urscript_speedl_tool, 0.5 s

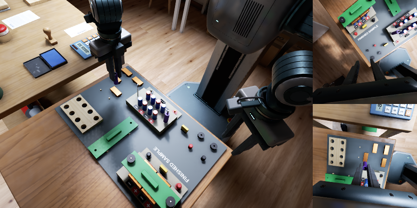R -112 528 491, -1 100 0, 71 1 70, 17. L 246 464 206, 0 100 0, -31 0 95, 42. Camera 662, 7 82 57, 100 -8 0

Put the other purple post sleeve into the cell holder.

speedl(in_tool([-0.106, 0.063, -0.050, 0.00, 0.00, 0.00]), a=5) # right
rq_move(255) # right
speedl(in_tool([0.000, -0.001, 0.000, 0.00, 0.00, 0.00]), a=5) # left
rq_move(172) # left
